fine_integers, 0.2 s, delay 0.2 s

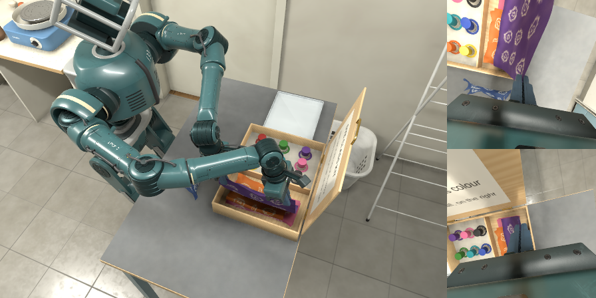R 665 -158 210, 33 0 -95, 1 -100 0, 2. L 467 -159 211, 21 0 -98, 1 -100 0, 2. Base. Camera 722 -656 1091, -27 55 -79, 92 39 -5
66532,-15755,20998,-30974,-152,-5182,174,46746,-15891,21051,31244,147,3238,173,0,0,0

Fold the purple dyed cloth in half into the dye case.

66531,-15751,21002,-30976,-165,-5183,21,46744,-15893,21052,31242,156,3239,0,-9,-6,0
